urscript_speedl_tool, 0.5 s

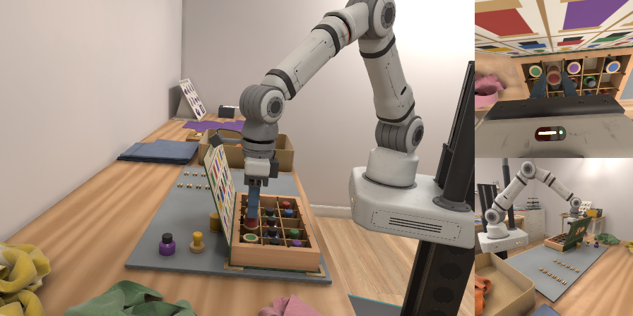R 53 303 643, 0 100 0, 3 0 100, 30. Camera 402, 2 29 96, 100 -7 0

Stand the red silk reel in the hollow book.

speedl(in_tool([0.001, 0.003, 0.070, 0.00, 0.00, 0.00]), a=5)
rq_move(255)
